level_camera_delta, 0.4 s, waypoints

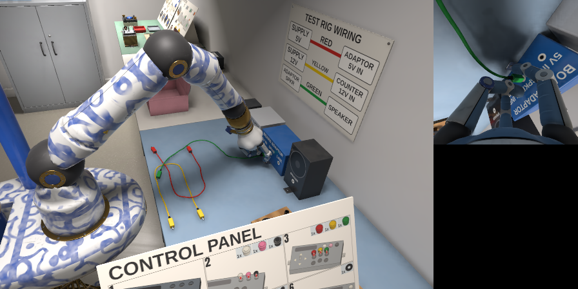R 176 633 785, 45 88 15, 84 -47 28, 28, tips 0 24 114, 19 10 146, -18 10 146. Base. Camera 669, 2 60 80, 100 -4 0

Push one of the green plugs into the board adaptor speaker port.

R491503497499500501501i500500500m499500500 B500500500
